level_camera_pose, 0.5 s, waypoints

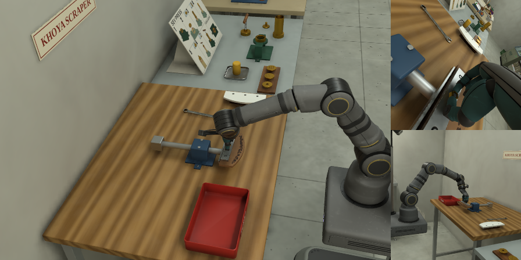R 57 952 1064, 0 100 0, 28 0 96, 4, tips 14 26 90, 15 48 92, 5 37 55. Base. Camera 1023, -4 63 77, 100 6 0
R514738516500600500528500596004t500500500i500500500m500500500 B500500500

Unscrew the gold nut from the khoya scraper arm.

R514738516500600499422501563000t500506497i501494497m500500498
